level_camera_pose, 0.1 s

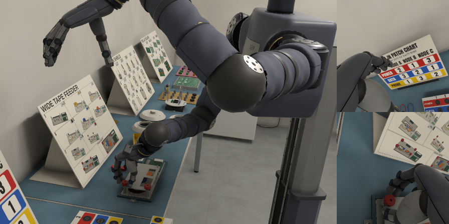R -90 649 1092, 0 100 0, -77 0 63, 25, tips 15 27 124, 24 67 125, 6 67 125, -10 40 66, -21 39 59. L -168 196 801, 0 100 0, 99 0 10, 96, tips 15 12 123, 21 -106 124, 4 -106 125, -13 -107 122, -28 -104 102. Base. Camera 699, 3 35 94, 100 -7 0
R477662523500600500423500563025t500500500i500500500m500500500r500500500l500500500 L458549450500600500599500510096t500500500i500500500m500500500r500500500l500500500 B500500500

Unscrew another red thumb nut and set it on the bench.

R478662523500600500423500563018t500504500i500496500m500495500l500500499
